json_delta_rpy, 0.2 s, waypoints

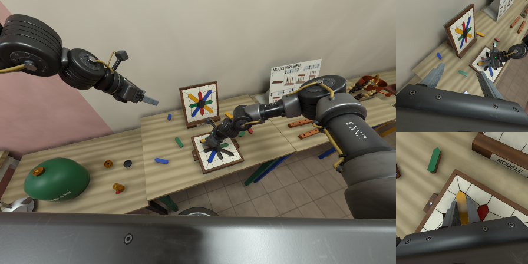R 532 -37 850, 23 44 -87, 89 -46 0, 22. L 535 203 1156, 47 -43 -77, -67 -74 0, 80. Base. Head 1 53. Camera 124 1 1487, 60 1 -80, 2 -100 0

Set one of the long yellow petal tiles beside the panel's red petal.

{"right": {"position": {"x": 0.1, "y": -0.9, "z": -6.2}, "rotation": {"roll": -0.2, "pitch": -0.1, "yaw": 0.2}, "grip": 0.11}, "left": {"position": {"x": 0.6, "y": -0.2, "z": 0.2}, "rotation": {"roll": -0.1, "pitch": -0.4, "yaw": 0.3}}, "base": {"forward": 0.4, "left": 0.0, "turn_left": 0.0}, "head": {"pan": -0.2, "tilt": -0.1}}
